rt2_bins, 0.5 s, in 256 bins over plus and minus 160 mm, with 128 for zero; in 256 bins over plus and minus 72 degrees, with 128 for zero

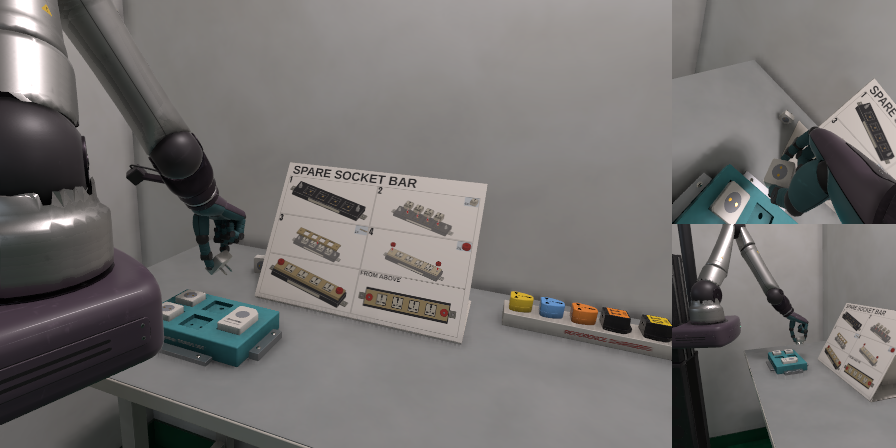R 415 192 107, 2 -7 -100, 92 39 -1, 21, tips 16 22 124, 15 71 125, 7 45 63, -11 43 56, -22 42 51. Base. Camera -75 -465 412, 76 59 -28, 62 -78 5

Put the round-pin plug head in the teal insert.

0 106 113 128 151 139 174 240 128 127 129 128 130 128 128 128 128 128 128 128 128 128 128 128 128 128
